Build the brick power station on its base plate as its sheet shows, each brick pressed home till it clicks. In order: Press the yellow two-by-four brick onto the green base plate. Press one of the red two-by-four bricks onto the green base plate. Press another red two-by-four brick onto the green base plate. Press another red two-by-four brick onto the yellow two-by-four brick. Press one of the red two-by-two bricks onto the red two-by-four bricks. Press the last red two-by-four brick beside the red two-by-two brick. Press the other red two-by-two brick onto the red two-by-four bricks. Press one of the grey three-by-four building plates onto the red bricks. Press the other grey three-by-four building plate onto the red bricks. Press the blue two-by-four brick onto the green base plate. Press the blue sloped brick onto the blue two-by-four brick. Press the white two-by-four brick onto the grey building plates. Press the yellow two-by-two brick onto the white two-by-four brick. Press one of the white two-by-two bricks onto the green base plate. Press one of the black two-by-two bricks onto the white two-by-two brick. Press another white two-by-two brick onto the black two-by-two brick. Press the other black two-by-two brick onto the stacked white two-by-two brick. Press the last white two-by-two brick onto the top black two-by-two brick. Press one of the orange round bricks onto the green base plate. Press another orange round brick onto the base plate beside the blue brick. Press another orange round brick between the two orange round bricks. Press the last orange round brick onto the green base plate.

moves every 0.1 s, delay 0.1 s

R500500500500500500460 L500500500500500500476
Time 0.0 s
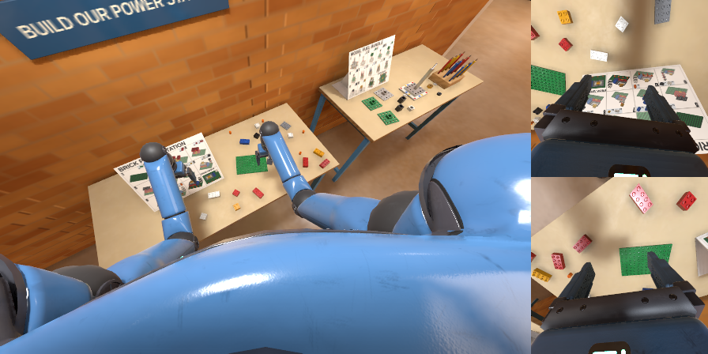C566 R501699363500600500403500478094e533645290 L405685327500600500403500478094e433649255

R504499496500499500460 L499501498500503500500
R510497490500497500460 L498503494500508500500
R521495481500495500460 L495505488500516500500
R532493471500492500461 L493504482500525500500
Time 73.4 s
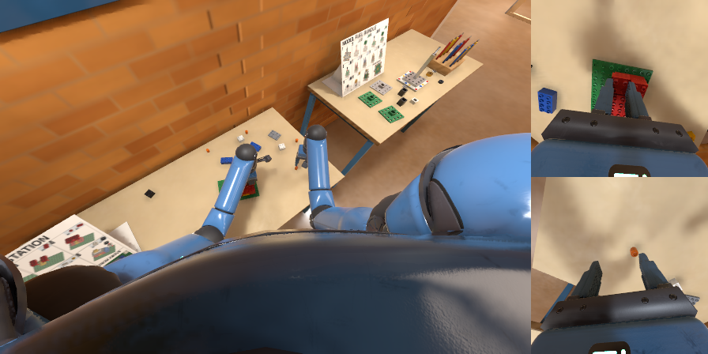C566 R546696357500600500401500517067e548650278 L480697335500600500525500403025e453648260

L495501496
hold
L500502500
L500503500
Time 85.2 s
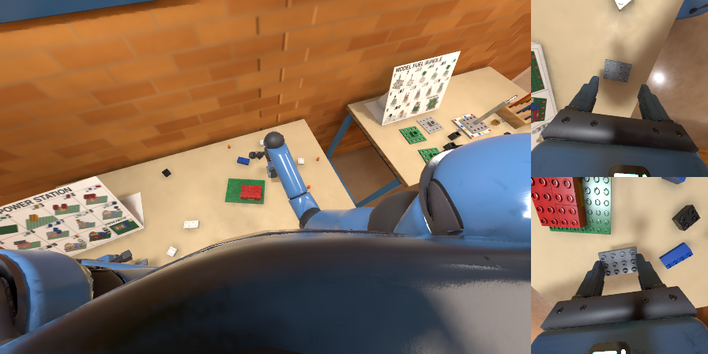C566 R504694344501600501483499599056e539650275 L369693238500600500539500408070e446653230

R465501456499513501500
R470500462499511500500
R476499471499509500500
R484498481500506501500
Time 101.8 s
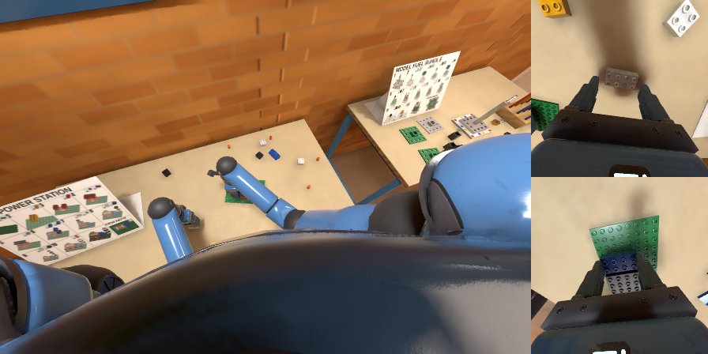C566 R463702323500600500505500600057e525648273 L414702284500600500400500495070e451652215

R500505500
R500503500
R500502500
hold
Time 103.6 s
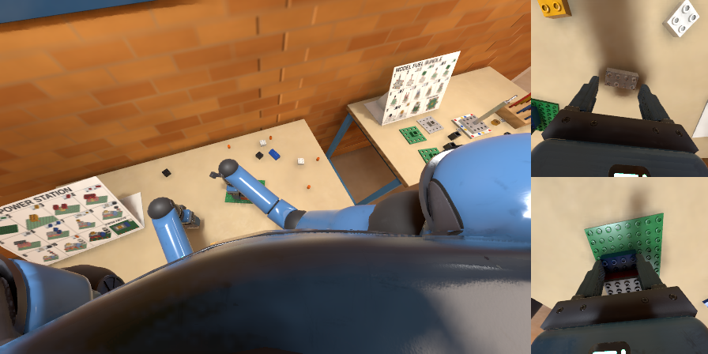C566 R464705324500600500505500600057e525649273 L414702285500600500400500495070e451652215

R500512500
R500514500
R500512499
hold
hold
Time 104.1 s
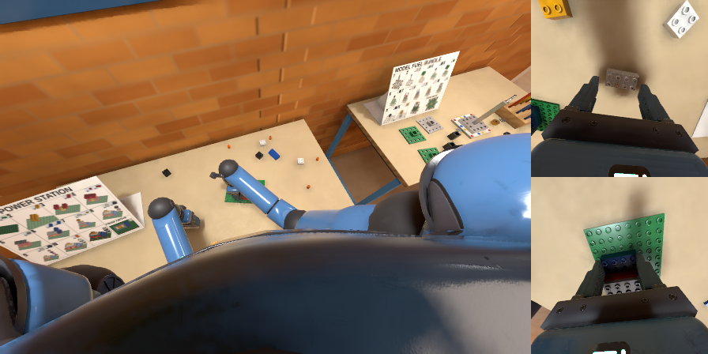C566 R463706324500600500505500600057e525648274 L414702285500600500400500495070e451652215

R501506500
R501501500500500500510
R500499499
hold
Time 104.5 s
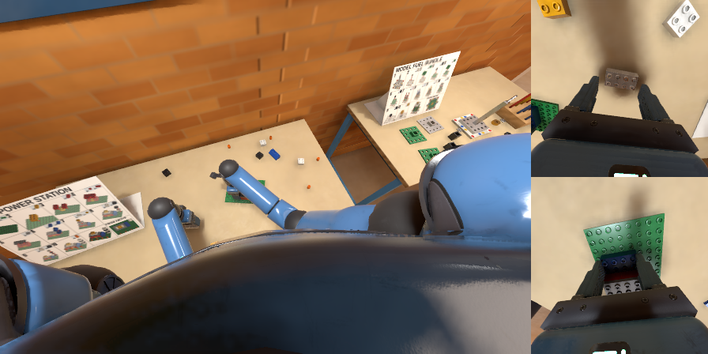C566 R464706323500600500505500600059e526649272 L414702284500600500400500495070e452652214

hold
R501498500
R500491500
R500484500
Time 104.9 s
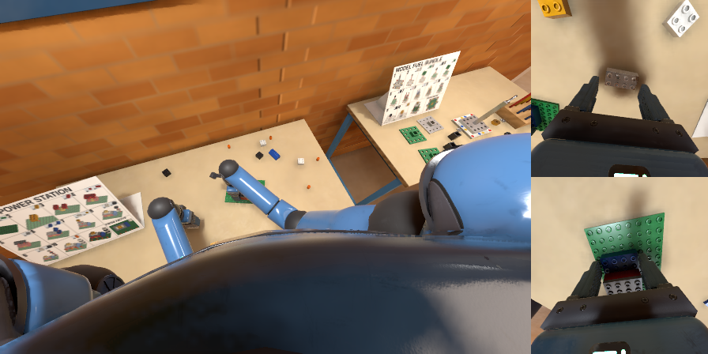C566 R464704323500600500505500600067e526649273 L414701285500600500400500495070e451652215

R500480500
R501480501500500500504
R505486507500497500500
R512493515500494500500
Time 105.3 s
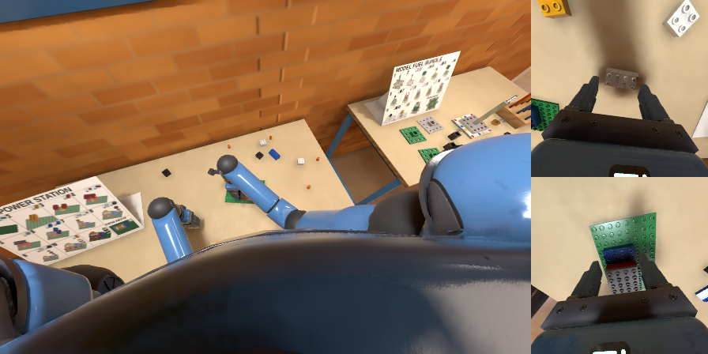C566 R464697324500600500504500600067e526649273 L414702285500600500400500495070e451652215

R522495527500490500500
R530494538500486500500
R533494542500485500500
R534496542500484500500
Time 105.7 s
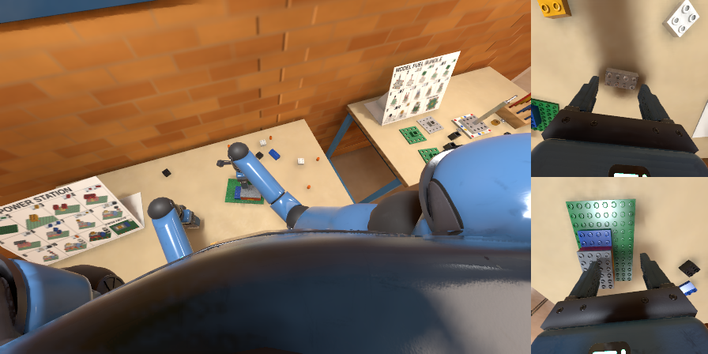C566 R475694337500600500487500599071e527648277 L414702285500600500400500495070e451652215

R534499541500484499500
R533501542500484499500
R533504542500484500500
R534506542501484500500
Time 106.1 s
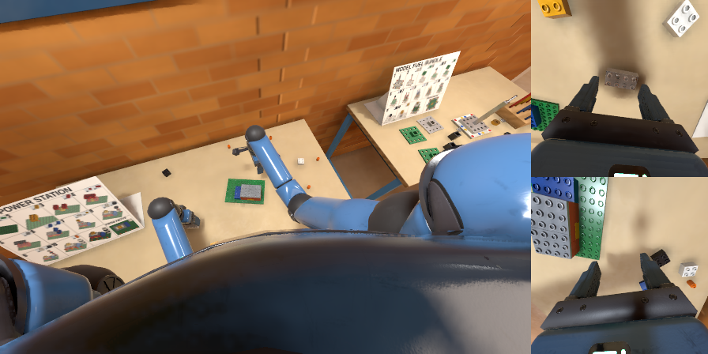C566 R492695358500600499460501592071e530645289 L414702285500600500400500495070e452652215

R534507542501484500500
R533508540501485500500
R528508534501487499500
R521508527501490499500
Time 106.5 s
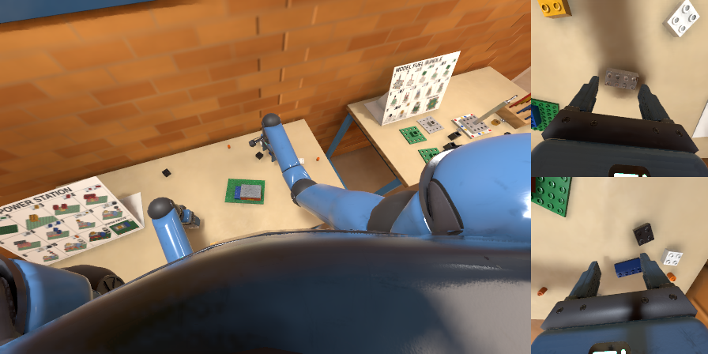C566 R506698376500600500440500580071e532639300 L414702284500600500400500495070e451652215

R513507517500493500500
R508506509500496500500
R503504504
R501502501
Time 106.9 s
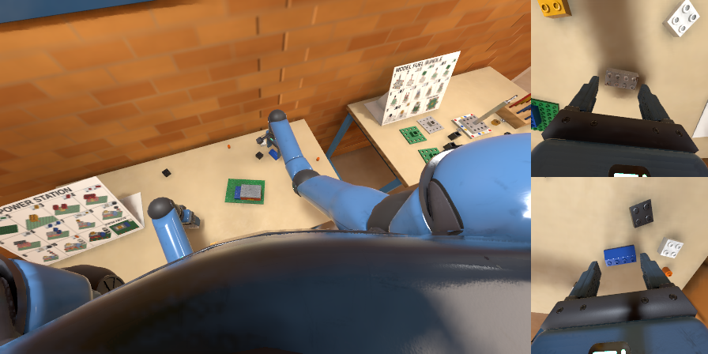C566 R510701381500600500435500576071e533637305 L414702284500600500400500495070e451652215

hold
hold
R499506500
R499512500
R499513500
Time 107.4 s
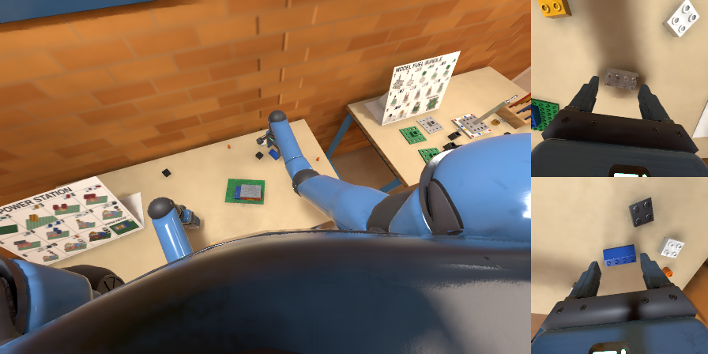C566 R510703381500600500435500576071e533636305 L414702285500600500400500495070e451652215

R500510500
R500506500
R500504500500500500482
hold
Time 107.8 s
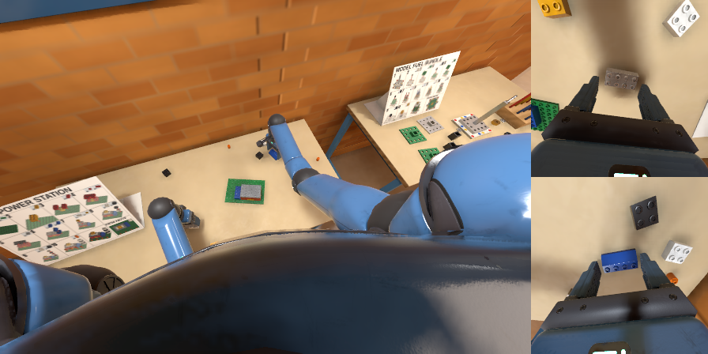C566 R509707381500600500435500576071e532636306 L414702284500600500400500495070e451652215

hold
hold
hold
hold
R500498499
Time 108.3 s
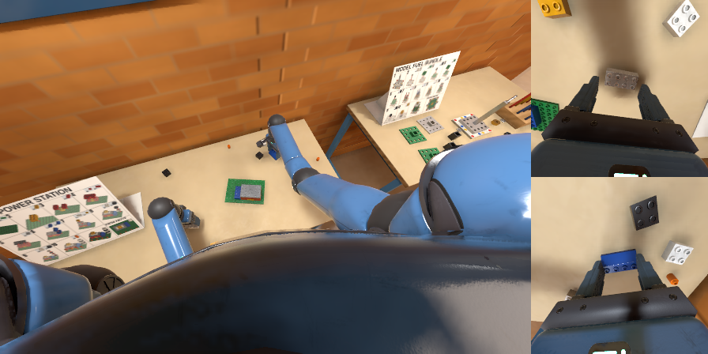C566 R509708381500600500435500576057e532636306 L414702284500600500400500495070e451652215

R500492499
R499485499
R495481494500502500500
R488480485500506500500
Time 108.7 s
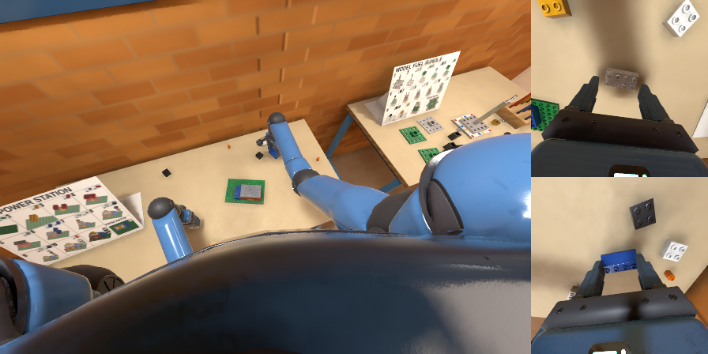C566 R508702380500600500436500577057e532637304 L414702284500600500400500495070e451652215

R478480473500510500500
R469481463500514500500
R466482458500516500500
R465483457499516500500
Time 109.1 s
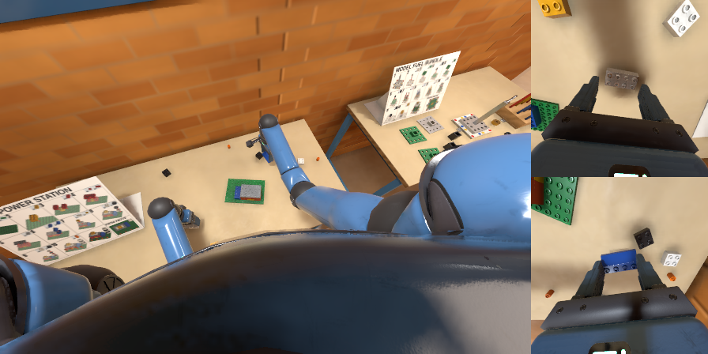C566 R498694368500600501450499586057e531642296 L414702284500600500400500495070e451652215

R465485457499516500500
R465488458499516500500
R466495458499516500500
R466501457500516500500
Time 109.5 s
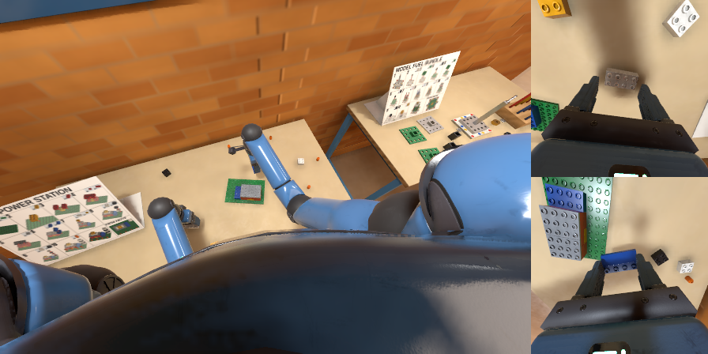C566 R481688346501600500475500597057e527646283 L414702284500600500400500495070e451652215

R465505457500516501500
R466506459499515501500
R471505465499513500500
R478505473500511500500
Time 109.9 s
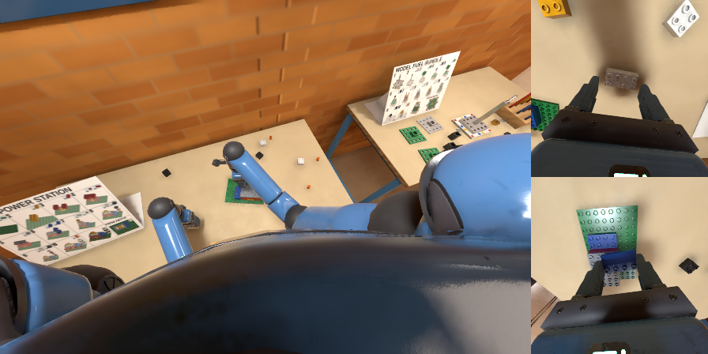C566 R469690330500600500495500600057e526648277 L414702285500600500400500495070e451652215

R486504483500507501500
R492502490500503501500
R496503495
R499506499500501500500
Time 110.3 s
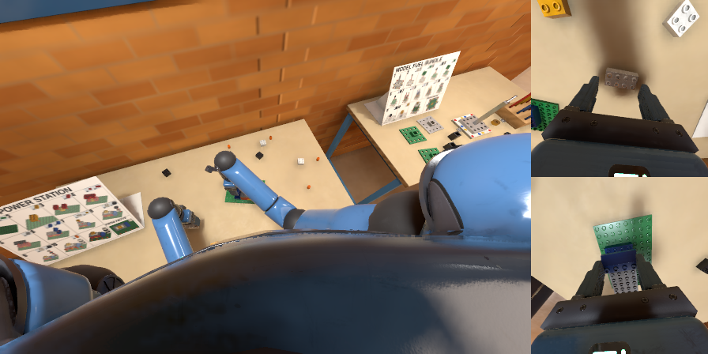C566 R463692323500600500504500600057e524648274 L414702284500600500400500495070e451652215

R500511501
R500514501
R500512500
R500508500
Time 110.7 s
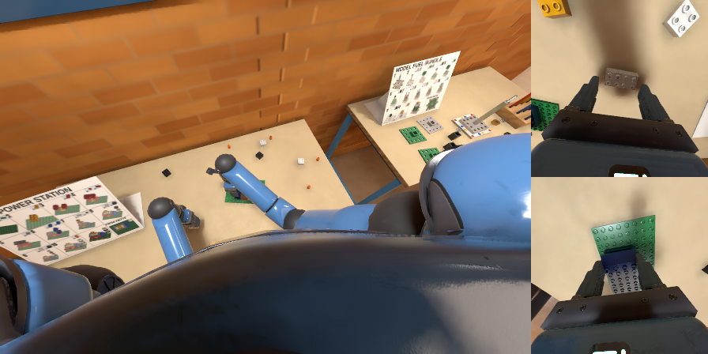C566 R463697323500600500505500600057e524648274 L414702284500600500400500495070e451652215

R500505500
R501504500
hold
hold
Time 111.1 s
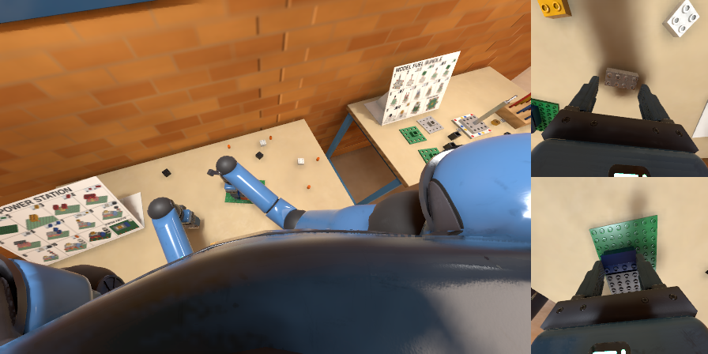C566 R463700323500600500505500600057e525648273 L414702284500600500400500495070e451652215

R500500500
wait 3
R502500499
R503500499
R503500500
hold
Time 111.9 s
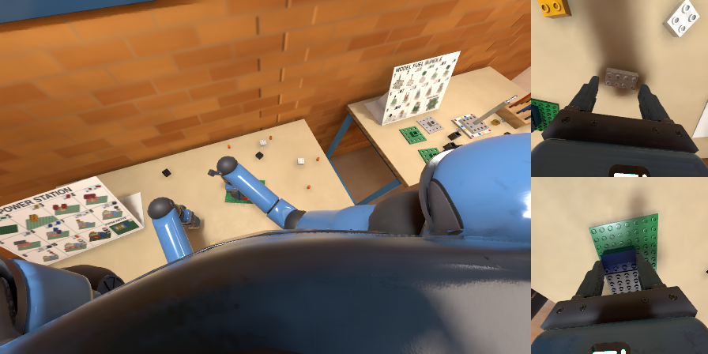C566 R464700323500600500505500600057e526649273 L414702284500600500400500495070e451652215

R500501500
R500502499
R500502500
R500502501
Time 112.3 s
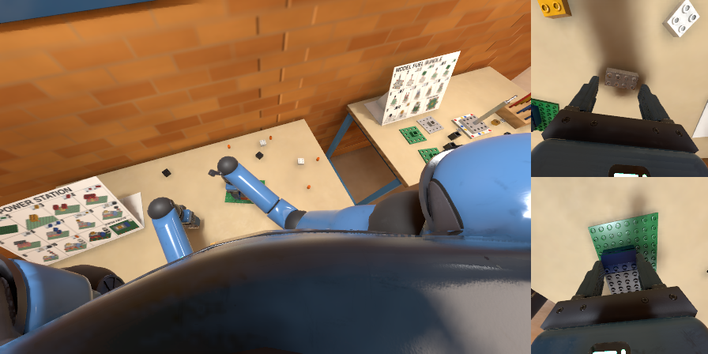C566 R464700323500600500505500600057e526649273 L414702284500600500400500495070e451652215

R500505501500500499500
R500510500500500498500
R500513500500500498500
R500515500
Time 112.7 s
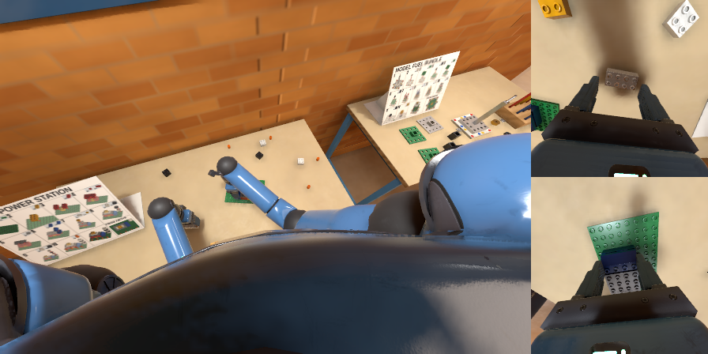C566 R464702324502600500505499600057e524648274 L414702285500600500400500495070e451652215

R500514500500500499500
hold
hold
R500507500500500502500 L497507502
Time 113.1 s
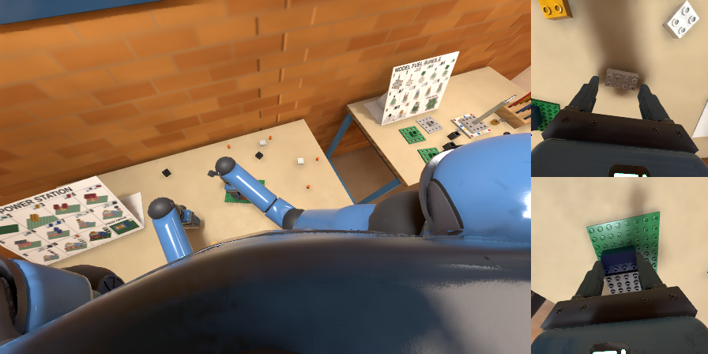C566 R463702324503600500505500600057e523648275 L413702285500600500400500495070e451652216

R500501500500500503500 L496512501500501500500
R500499500500500503500 L497512501
L499510500
L500506499
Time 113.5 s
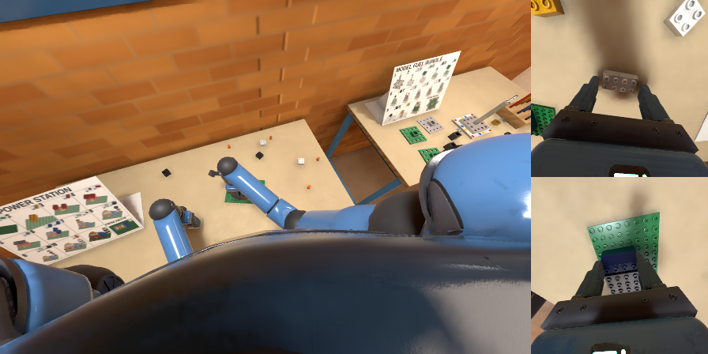C566 R464701323500600500505500600057e526649272 L413706284500600500400500496070e452651214

R500500499500500500510 L501503499500500500460
L500502500500500500460
L500501501500500500460
hold
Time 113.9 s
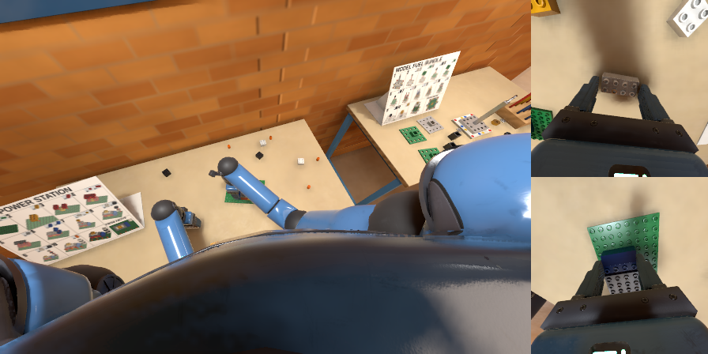C566 R464701323500600500505500600057e526649273 L413708284500600500400500496070e452652215

R500500500 L500500500500500500460
L500499499500500500490
R500498500 L500499499500500500490
R500491500 L500500500500500500490
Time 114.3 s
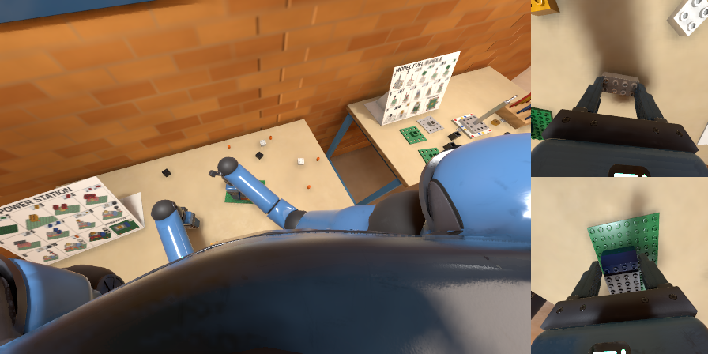C566 R464701323500600500505500600067e526649273 L413708284500600500400500496057e452652215

R501485501500500500480 L500499500
R508488505 L500492500
R518493510 L502485501
R534495518 L509482505
